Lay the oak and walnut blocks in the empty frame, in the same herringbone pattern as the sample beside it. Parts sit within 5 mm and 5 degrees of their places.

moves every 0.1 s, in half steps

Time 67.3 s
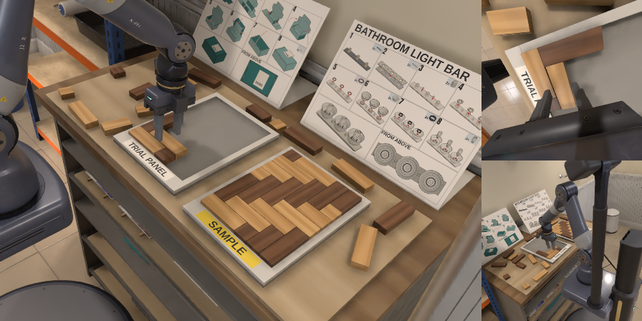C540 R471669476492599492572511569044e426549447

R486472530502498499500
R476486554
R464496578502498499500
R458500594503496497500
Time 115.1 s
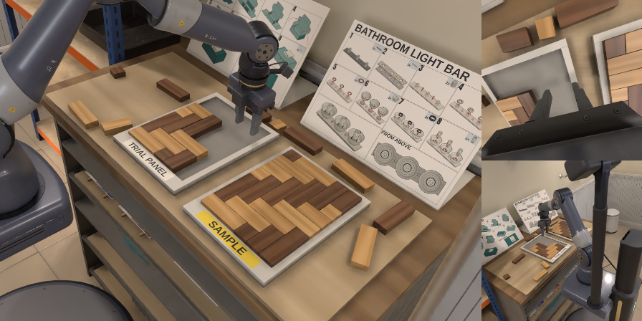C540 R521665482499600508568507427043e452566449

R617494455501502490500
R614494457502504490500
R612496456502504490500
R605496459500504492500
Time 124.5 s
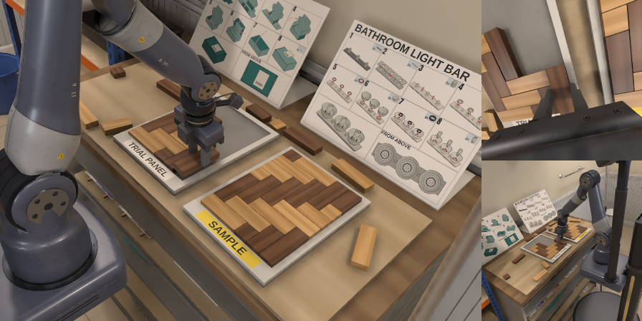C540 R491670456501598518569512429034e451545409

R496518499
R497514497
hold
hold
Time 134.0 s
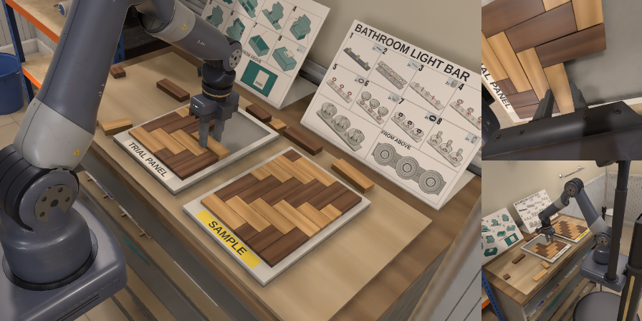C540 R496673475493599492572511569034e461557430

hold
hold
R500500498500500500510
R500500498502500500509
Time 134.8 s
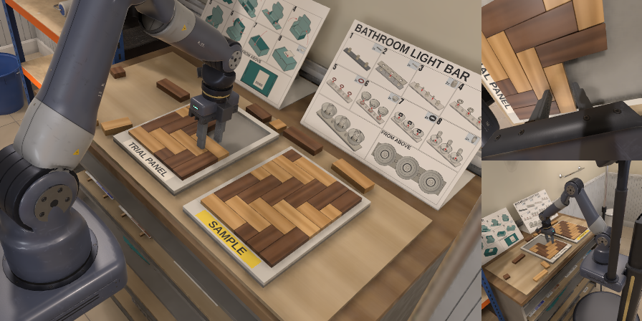C540 R496673475493599493572510569043e461556429

R496464501
R489462503
R469472509500500498500
R443486514500502498500
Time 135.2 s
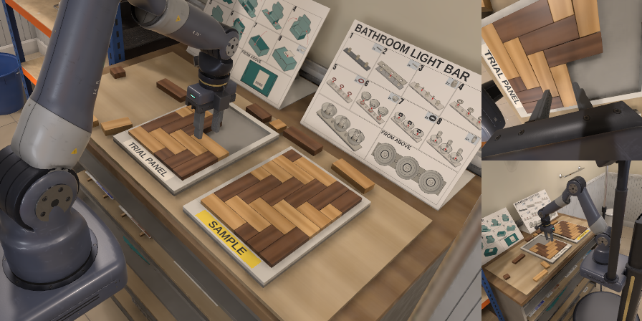C540 R492666476493600493572510569043e457553427

R418496523502502499500
R402500529502502499500
R391500532503504497500
R389498532
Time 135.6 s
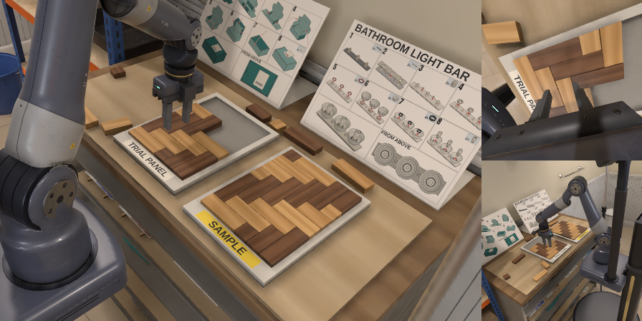C540 R472666482496600494573507567043e447551427

R391498532504502499500
R391498532504504499500
R391500532502504499500
R391500532502502499500
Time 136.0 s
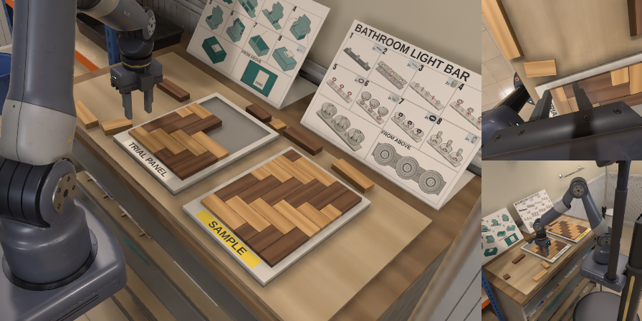C540 R448666490498600496575504566043e437550429

R390500534504502499500
R393498533504504499500
R397502532502504499500
R406510528502502499500
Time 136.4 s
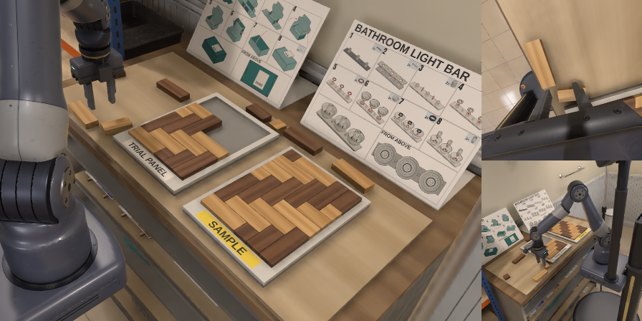C540 R425666498500600499577501564043e427552433

R427514521502502499500
R451512512
R476506506
R491502502
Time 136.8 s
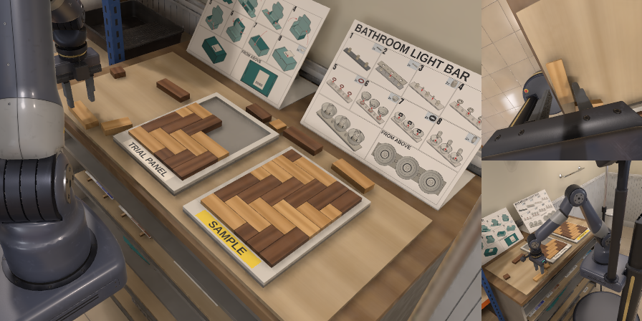C540 R413669501501600499577500563043e422554437

hold
hold
R502524499
R502546499
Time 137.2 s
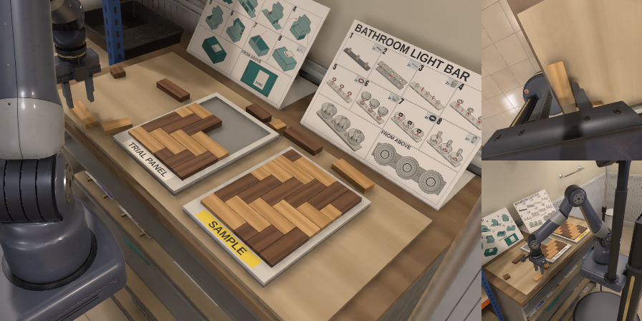C540 R413671501501600500577500563043e422555438

R502540499
R500518498
hold
hold
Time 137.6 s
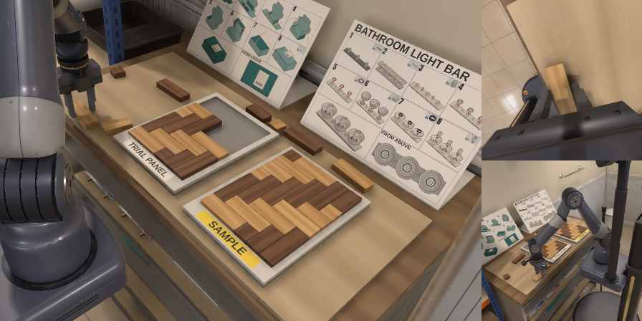C540 R413677501501600499577500563043e421557441

R500498498500500500460
R500498498500500500460
R500498498500500500462
hold
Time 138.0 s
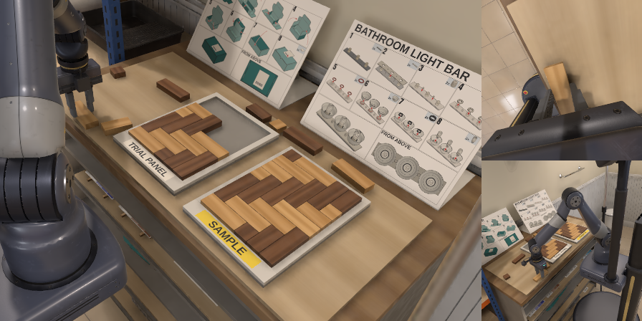C540 R413676501501600499577500563034e421557441

hold
hold
R502484499
R502466499
R508452500
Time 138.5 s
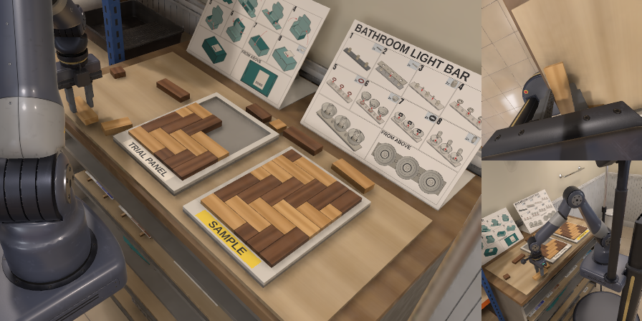C540 R413672501501600499577500564034e422556439

R520450501
R546456505500498502500
R572470508499498504500
R594484511497498503500
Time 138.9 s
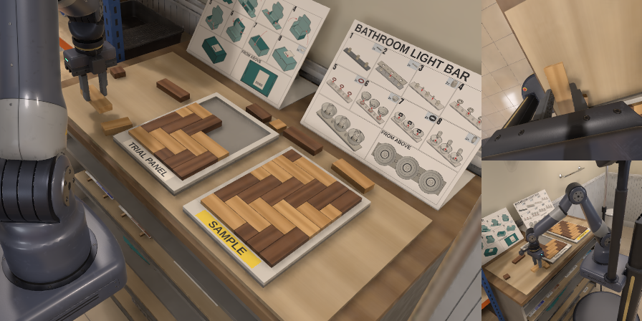C540 R425664503498600499577502564034e426553435

R608494513497496503500
R612500514
R616500513498498501500
R612500514498498501500
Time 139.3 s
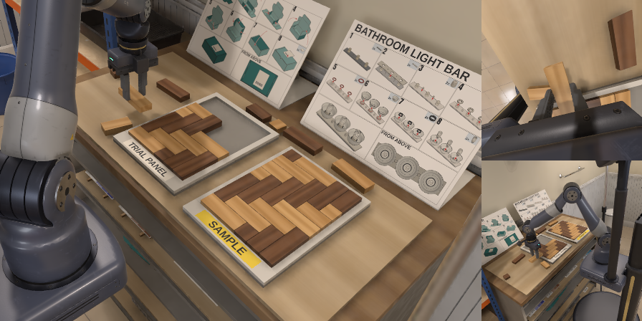C540 R449664506496600496575505566034e437555438

R614498514497496503500
R612498514497496503500
R614498512497498503500
R613500512498498501500
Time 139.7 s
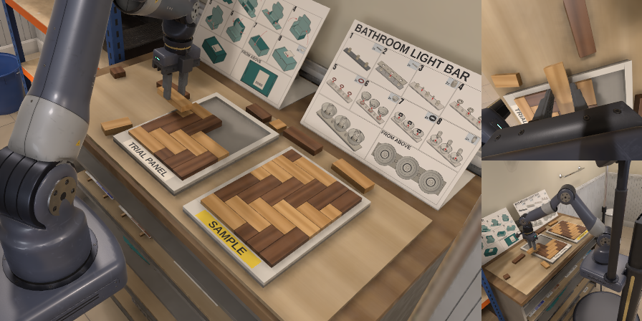C540 R473664509493600494573509567034e449561443

R610502513498498501500
R602508511498496501500
R590512510498498501500
R562512507
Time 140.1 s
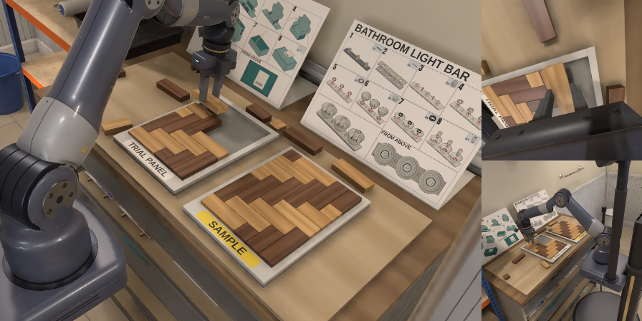C540 R495666512491599492572512568034e461570448

R538508503500498500500
R516502500500498500500
R505500497
hold
hold
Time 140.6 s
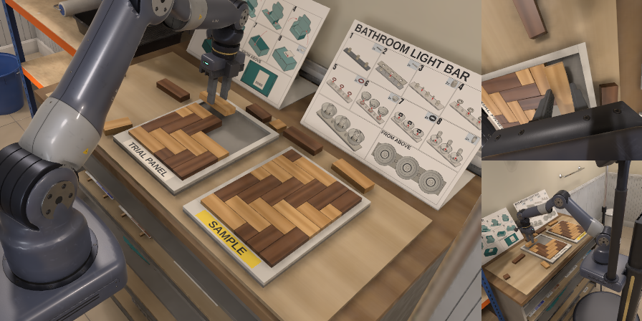C540 R498667512491599492571512569034e464573450

R496508499
R492518498
R493522496
R495520497
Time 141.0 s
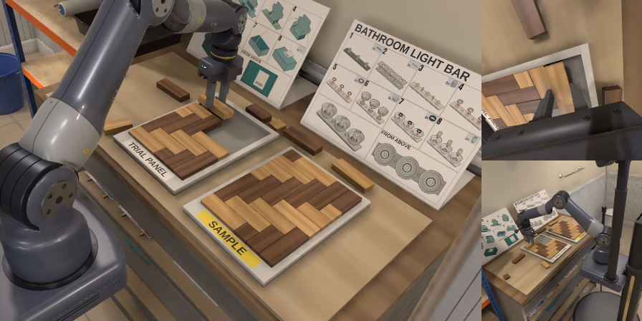C540 R497671512491599492571512569034e464574450

R495518497
R494512499
R496506499
hold
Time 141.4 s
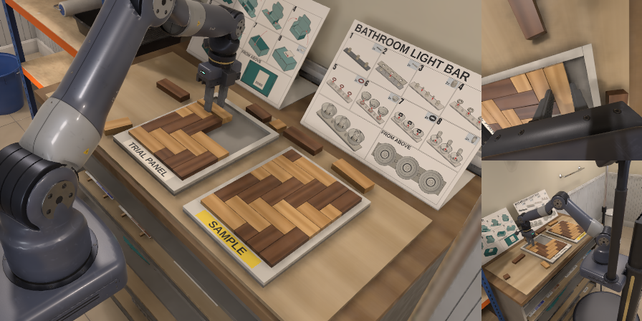C540 R496674512491599492572512569034e464575451

hold
R499498498498500500510
R499498498498500500509
hold
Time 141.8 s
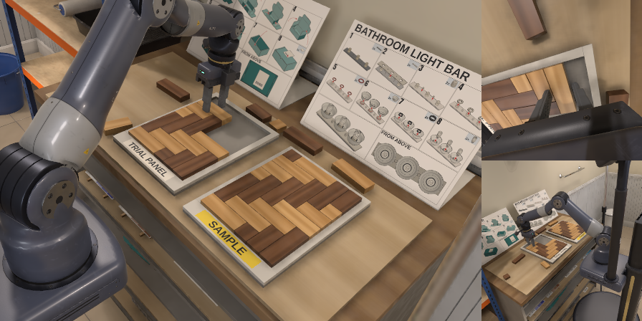C540 R496674512492599491572513569043e464575452

hold
R500496498
R500484498
R499468498
R492462500
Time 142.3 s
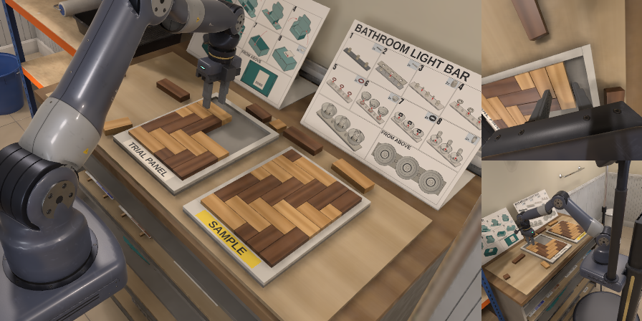C540 R496670513492599491572513569043e464574451

R482464508502502500500
R462478521502504499500
R440492534503504497500
R418498545503504497500
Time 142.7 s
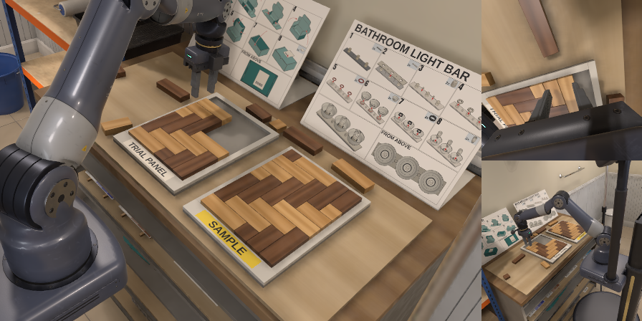C540 R486666519493599493573510567043e459572451

R406498553503506497500
R404498554503508497500
R404500554503508497500
R401500556502508499500
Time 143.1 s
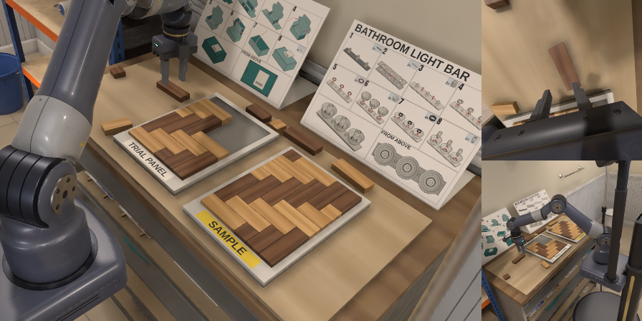C540 R465666531496600494577507563043e449574457

R404498554504506499500
R404498554505506497500
R403496556503506497500
R406498555503506497500
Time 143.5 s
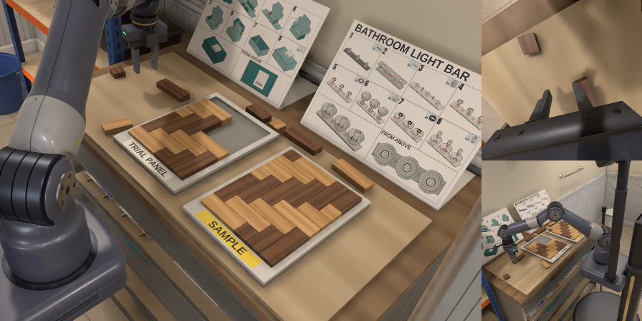C540 R444666544498600496580504559043e438580464

R404500554503508497500
R412506548503508497500
R425514543503506497500
R445514531
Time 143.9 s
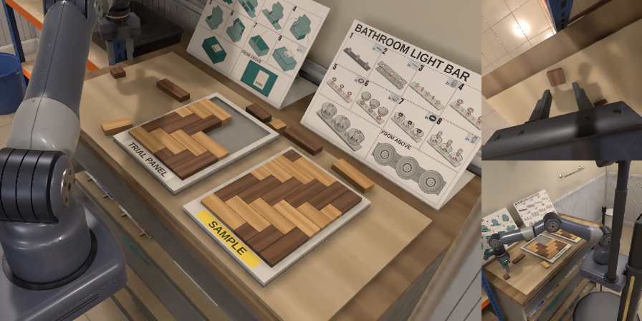C540 R426669554501600498583501555043e428591471

R467508516502502500500
R486502507
R496500501502500500500
hold
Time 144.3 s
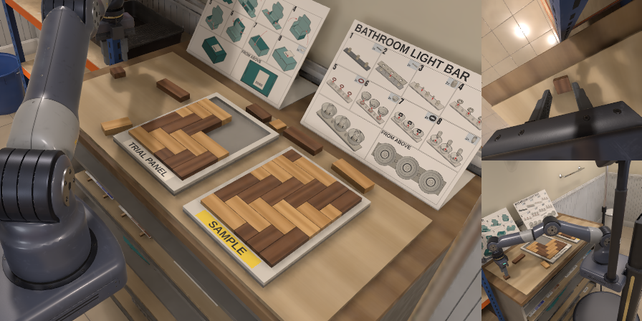C540 R423670556500600499584500555043e426596473

hold
hold
hold
R503522497
R505542497
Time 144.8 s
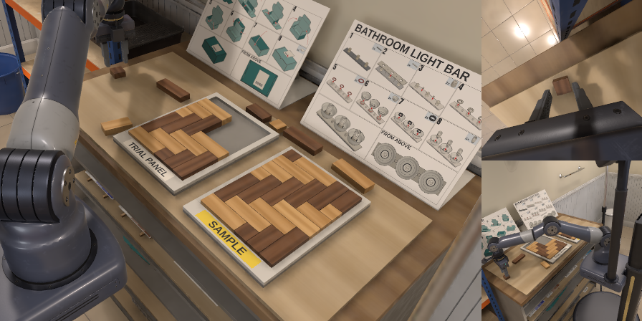C540 R423673556500600499584500555043e426596473

R505538497
R503516497
R500504498
hold
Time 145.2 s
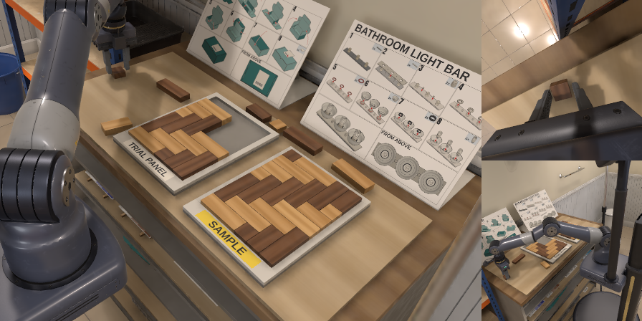C540 R424677556500600499584500555043e426598474

hold
R499498496500500500460
R501498496500500500460
R500498498502500500461
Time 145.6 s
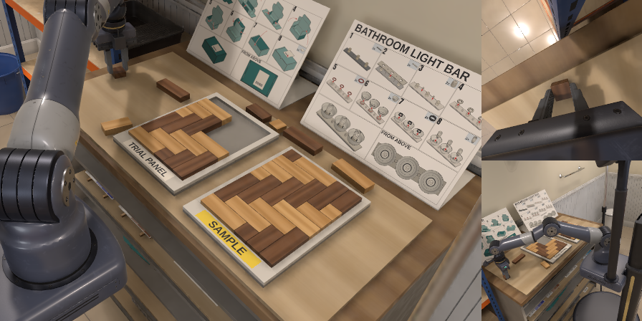C540 R424677556500600499584500555034e426598474

hold
R500498498500500500500
hold
hold
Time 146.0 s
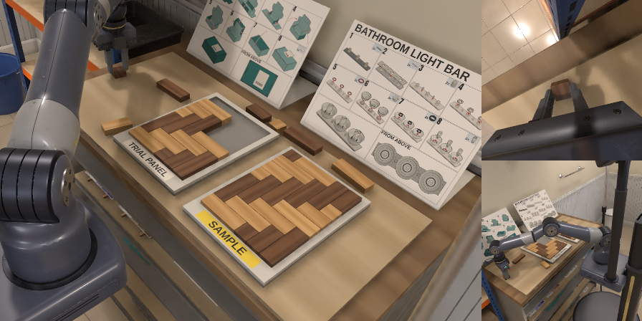C540 R424677556500600499584500555034e426598474

R499482496
R501466496
R508452494
R521448491500498500500
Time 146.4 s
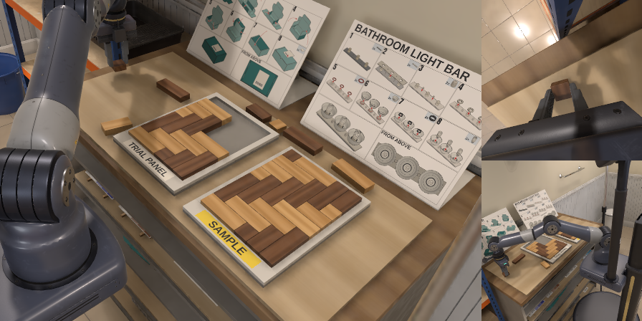C540 R425670556500600499583500555034e427595473

R547456477500496502500
R572470467497494503500
R598482457497494503500
R609494451497492503500
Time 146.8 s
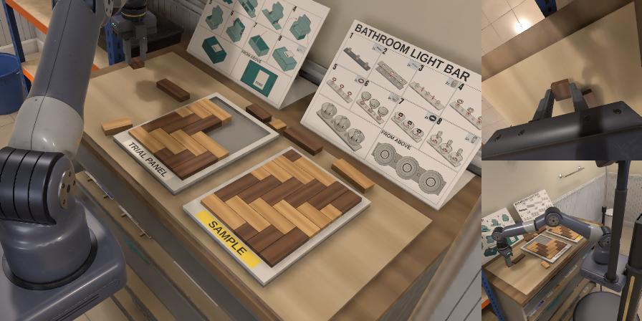C540 R439664550498600498581503558034e434586468

R617498447497492503500
R614498448497492503500
R614496448498492501500
R614498448498492501500
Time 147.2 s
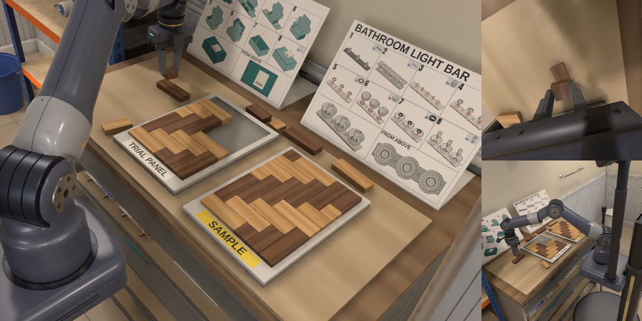C540 R467664538496600496577506564034e447580462

R616498449497492503500
R614500448497492503500
R602506454498492501500
R591512459498494501500
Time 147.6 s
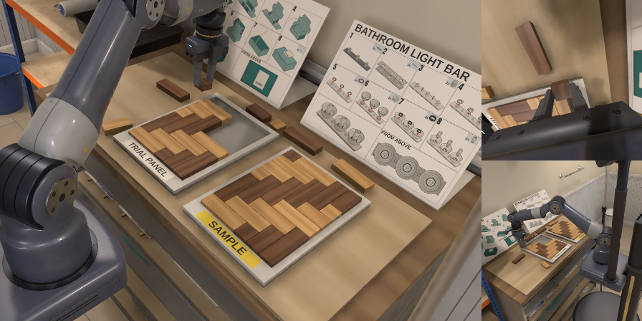C540 R490665528493600493573509568034e459580458

R566512469498496501500
R540508479
R519502490
hold
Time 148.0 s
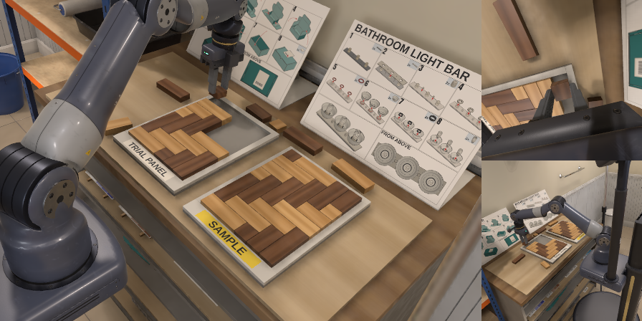C540 R498667524493599493572510569034e465582457

hold
hold
hold
R497510497500498500500
R493522496
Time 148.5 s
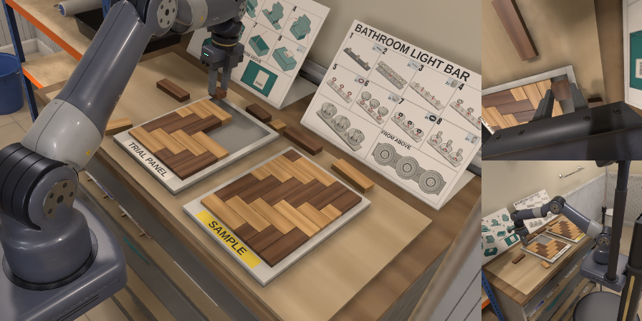C540 R498669524493599492571510569034e465582457

R493526496
R494522499
R496516499
R498512500
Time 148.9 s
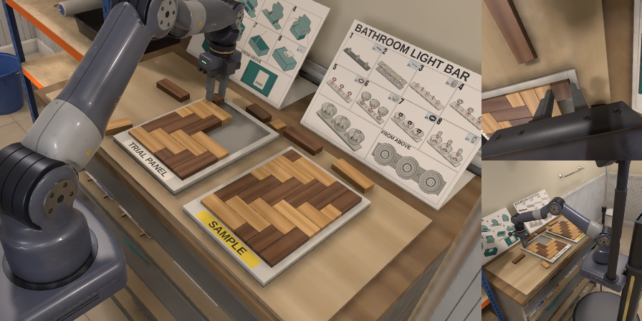C540 R496674524493599492571511569034e464583458

hold
hold
R499500498502500500510
R499500498502500500509
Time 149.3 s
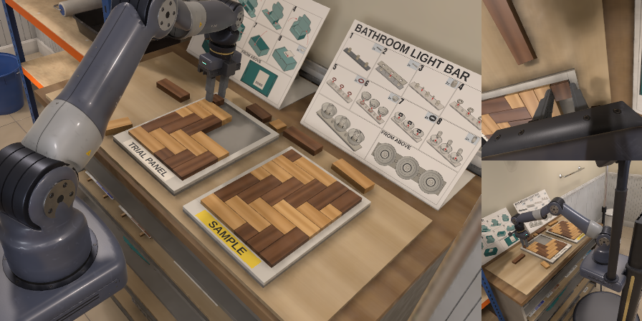C540 R496674525493599493571510569039e465584458

hold
hold
R499498496
R499484496
R499470498
